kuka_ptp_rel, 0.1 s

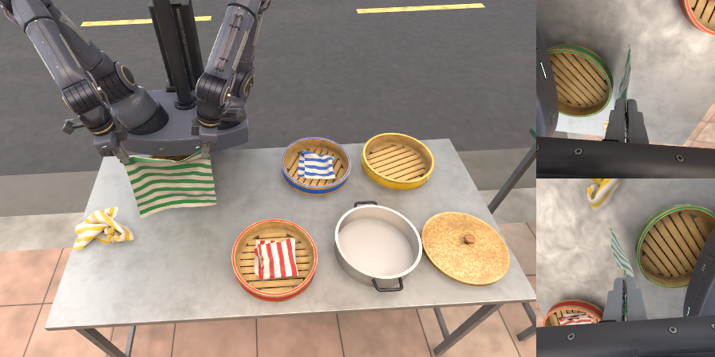R joints -8 12 10 117 164 -57 113, 356 -128 1052, -2 14 -99, -100 -9 0, 3. L joints -30 12 -13 121 -5 49 113, 346 103 1044, 1 -24 -97, 100 5 0, 2. Torso joints 565. Base. Camera 1113 254 1796, -65 3 -76, 7 100 -2

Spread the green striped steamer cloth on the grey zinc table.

R: PTP_REL {A1 -0.14, A2 0.51, A3 -0.32, A4 1.09, A5 -0.83, A6 1.18, A7 1.19}
R: GRIP(2.6)
L: PTP_REL {A1 0.37, A2 0.50, A3 -0.11, A4 0.94, A5 0.05, A6 -1.46, A7 -0.39}
L: GRIP(0.0)
